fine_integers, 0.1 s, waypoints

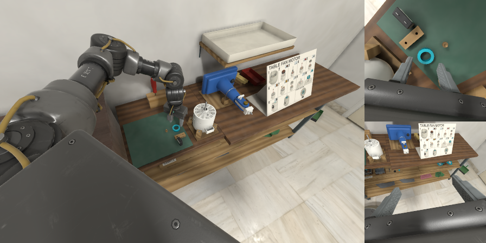R 450 -379 440, 72 42 -56, 66 -66 35, 110. L 516 339 74, 0 0 -100, -10 99 0, 53. Base. Head 33 52. Camera 113 40 713, 52 34 -78, 54 -84 0
44966,-37912,44029,-24212,-12788,-14546,11000,51585,33920,7439,1576,-31341,10,5286,0,0,0,5719,9029

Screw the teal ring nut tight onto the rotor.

44997,-37870,44034,-24215,-12791,-14544,11000,51624,34017,4617,1571,-31343,19,5286,11,-1,2,5593,9015
